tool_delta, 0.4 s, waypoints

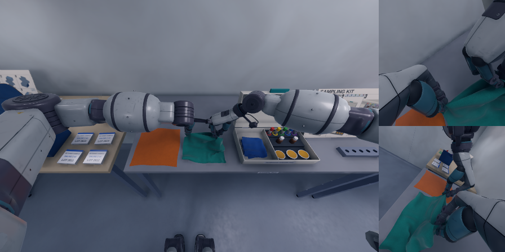R 151 557 415, 0 100 0, -98 0 21, 0, tips 24 51 153, 36 65 155, 6 60 154. L -3 553 430, -1 100 -6, 0 -6 -100, 0, tips 17 -50 153, 29 -60 154, 7 -62 156. Base. Head 0 50. Camera 671, 0 77 64, 100 0 0

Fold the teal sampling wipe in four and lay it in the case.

R468507527501499502501t501529487i493481491m501491495 L499466525505500500501t509470488i499519491m499512494 B500500500 E500500
